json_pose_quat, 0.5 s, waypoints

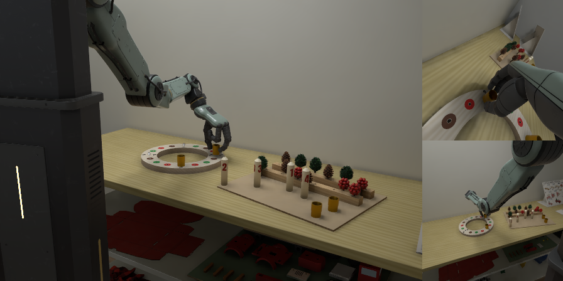R 693 -164 57, 0 0 -100, -27 -96 0, 33, tips 19 30 149, 31 82 150, 8 82 150, -13 48 79. Base. Camera -813 -559 506, 93 26 -26, 27 -96 1
{"arm": {"position": [0.693, -0.164, 0.057], "rotation": [0.001, -0.990, 0.138, 0.002], "gripper": 0.033, "thumb": [0.019, 0.030, 0.149], "index": [0.031, 0.082, 0.150], "middle": [0.008, 0.082, 0.150], "ring": [-0.013, 0.048, 0.079]}, "base": [0.000, 0.000, 0.000]}

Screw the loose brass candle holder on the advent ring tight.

{"arm": {"position": [0.694, -0.164, 0.057], "rotation": [0.003, -0.989, -0.149, 0.000], "thumb": [0.018, 0.030, 0.148]}}
